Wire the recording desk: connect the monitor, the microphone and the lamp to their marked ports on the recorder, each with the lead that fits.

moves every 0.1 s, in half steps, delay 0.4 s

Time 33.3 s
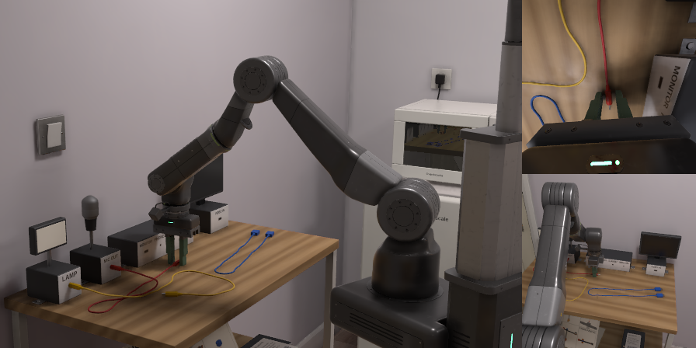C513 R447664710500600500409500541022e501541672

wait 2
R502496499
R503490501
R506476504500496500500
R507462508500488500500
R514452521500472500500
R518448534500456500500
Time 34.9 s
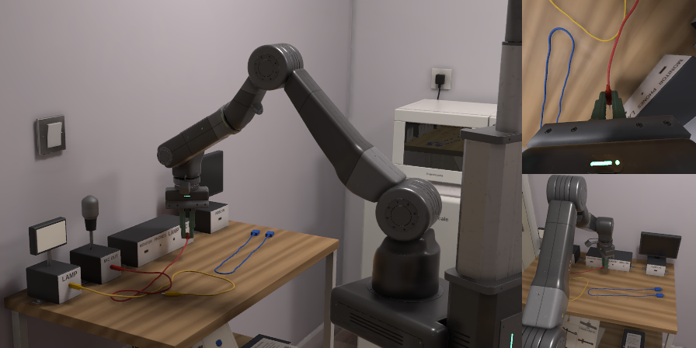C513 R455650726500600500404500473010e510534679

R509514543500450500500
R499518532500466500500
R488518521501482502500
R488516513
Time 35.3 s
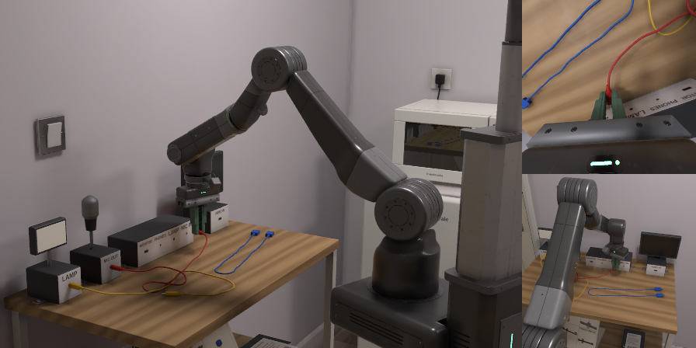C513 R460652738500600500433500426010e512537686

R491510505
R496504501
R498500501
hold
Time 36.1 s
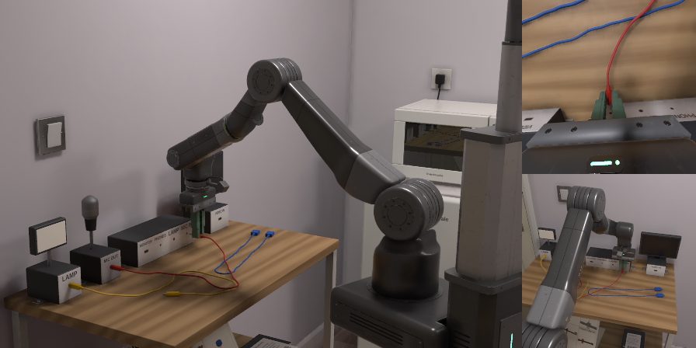C513 R458657745500600500450500413010e509543690

R499498503
R495498504
R492498507
R488498508
R488500508
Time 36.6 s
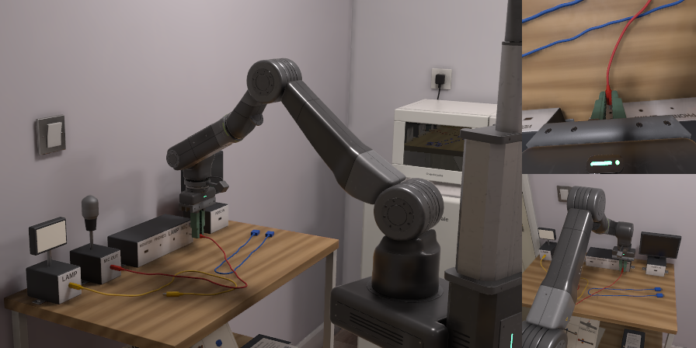C513 R458657745500600500451500413010e508544690

R484500510503500503500
R481500513504500505500
R478500514504500505500
R474500516505502507500
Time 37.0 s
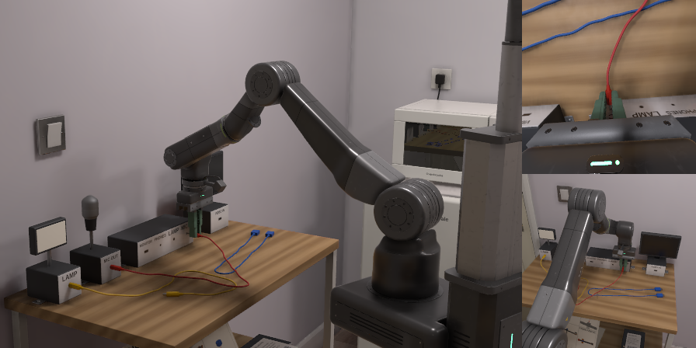C513 R455657747500600499451500413010e507546691

R473500518505502509500
R473500518
hold
hold
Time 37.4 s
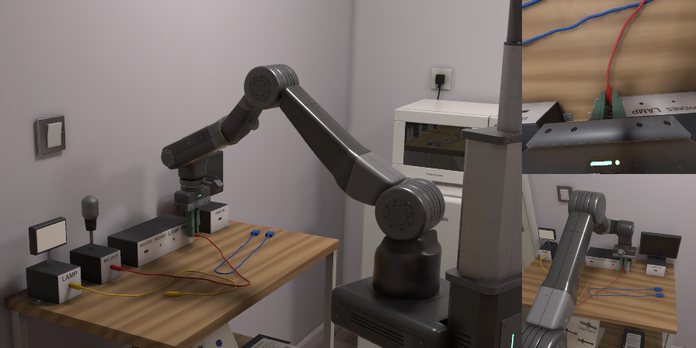C513 R454657748500600500451500413010e506548691

R481500513
R485500512506500504500
R490500508503500503500
R497500503503500501500
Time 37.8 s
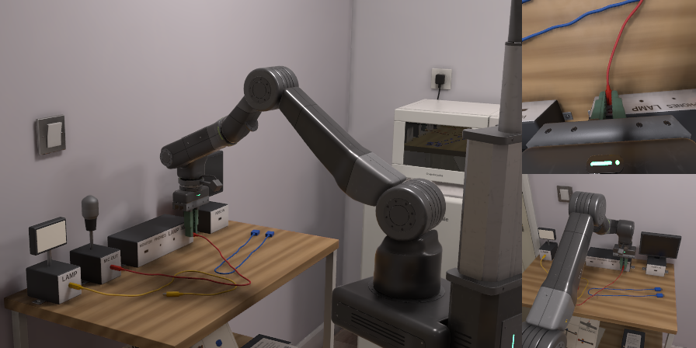C513 R453657748500600500451499413010e506548692

R501500502
R504500499500500500500
hold
hold
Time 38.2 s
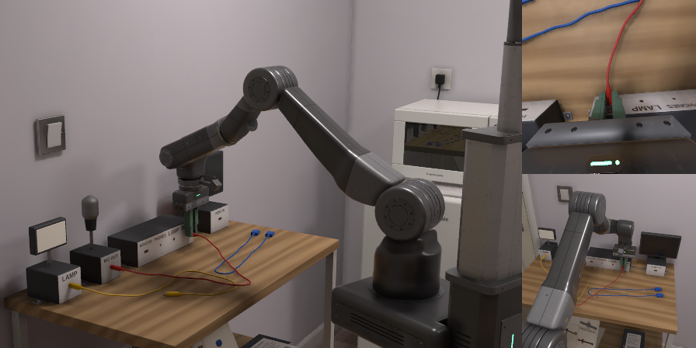C513 R453657748500600500451500413010e506548691

R504500499500500500514
hold
hold
hold
hold
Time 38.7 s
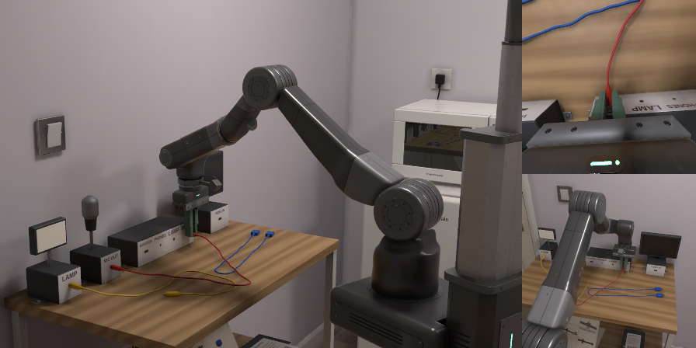C513 R453657748500600500451500413010e506547691

R502494499
R504492499
R508484499500502500500
R513476500500506500500
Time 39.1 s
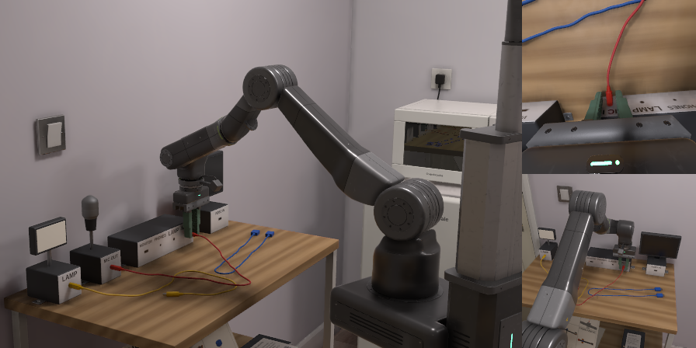C513 R454657748500600500451500413024e506547691

R526470508501516502500
R540472518500528500510
R556478533500544500500
R566486542500556500500
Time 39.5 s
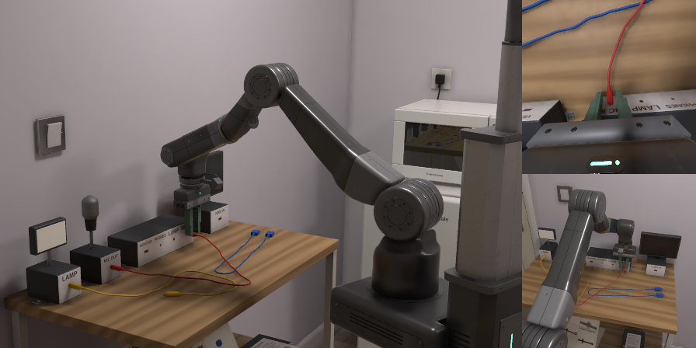C513 R455654748500600500449500414024e508545691

R575492550500564500500
R578494551500568500500
R578496553500568500500
R578496553500568500500
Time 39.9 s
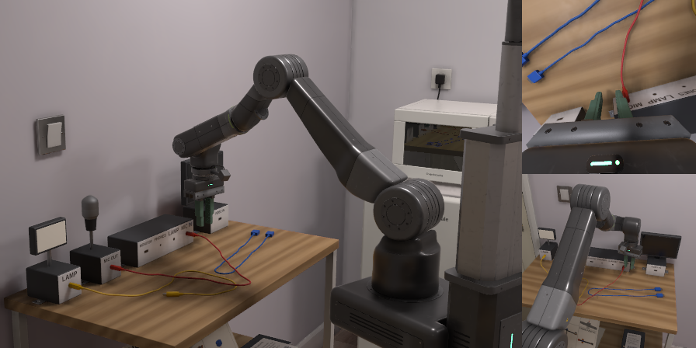C513 R466650755500600500425500434034e514540694

R576496552502568499500
R571494549502564499500
R559496541500552500500
R547496530500540500500
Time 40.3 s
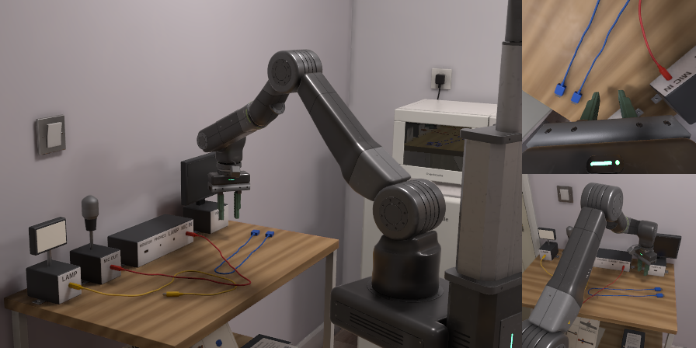C513 R483649766500600500402500480034e523538701

R528498518500526500500
R513498508502512499500
hold
R501498497500500500500
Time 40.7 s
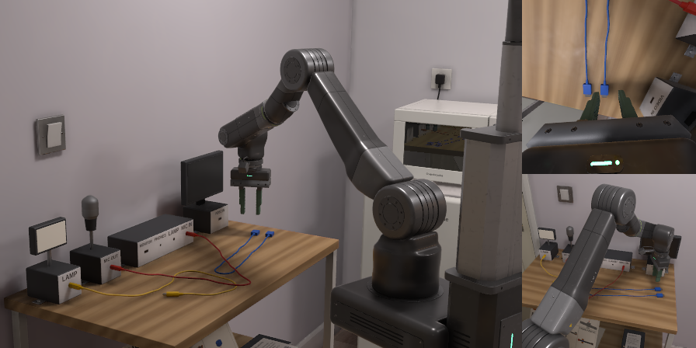C513 R496648776500600500402500521034e529538706

hold
R502498499
R502500499
R501508497
R499522498
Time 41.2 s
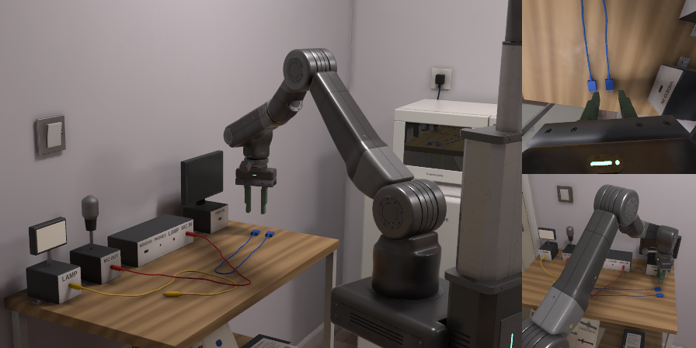C513 R498648777500600500404500527034e530538706

R499542498
R499558498
R499556498
R499544498
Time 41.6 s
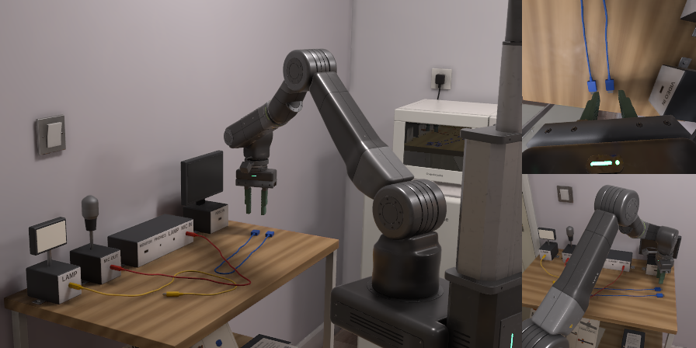C513 R498651777500600500404500527034e530539707

R501526497
R501514497
hold
hold
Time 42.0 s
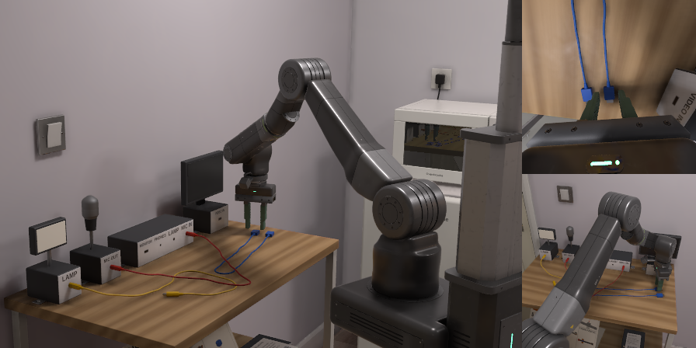C513 R497662777500600500404500526034e527545711

R501498497500502500466
hold
hold
hold
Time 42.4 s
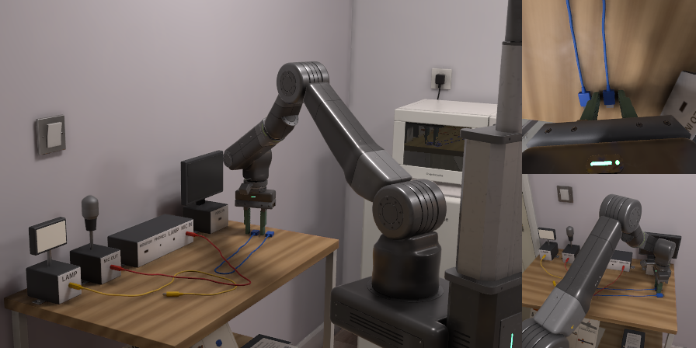C513 R497664777500600500404500526034e526546711

hold
hold
hold
hold
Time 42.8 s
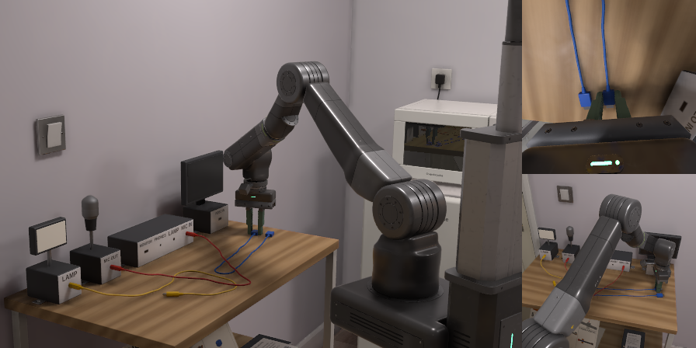C513 R497664777500600500404500527020e526546711

hold
hold
R499498498
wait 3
R501494497
R499490498
R495478493500496500500
R490466484500492500500
R477458466500484500500
R460456446500472500500
